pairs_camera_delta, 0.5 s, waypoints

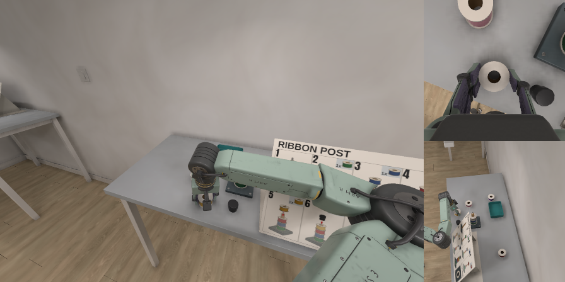R -24 212 546, -3 67 74, 100 -5 8, 55. Base. Camera 483, 0 -87 -50

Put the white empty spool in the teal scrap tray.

position x=+10 y=-26 z=-23 rotation rx=-0.2 ry=-0.2 rz=-0.1 grip=+19
